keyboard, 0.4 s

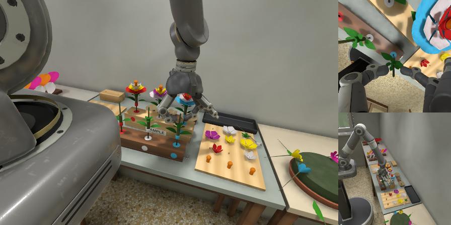R 62 296 480, 2 100 0, 94 -2 33, 26, tips 0 -26 158, 30 124 157, 0 24 160, -30 124 157. Base. Camera 451, 4 49 87, 100 -8 0

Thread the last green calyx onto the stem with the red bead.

> d16 r67 w6 q13 ring 0 1 -1
